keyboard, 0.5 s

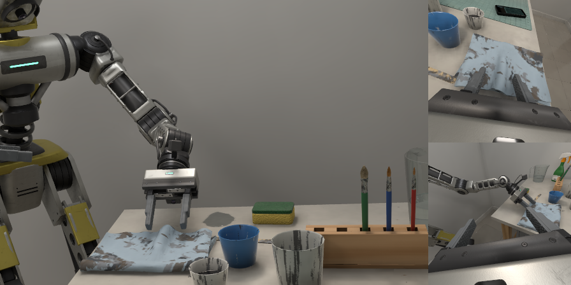R -423 330 1318, 87 26 43, 47 -11 -88, 110. L -134 481 1265, -10 56 -82, -99 0 13, 59. Camera 1284, -2 25 97, 100 8 0

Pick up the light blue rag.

L> f16 s3
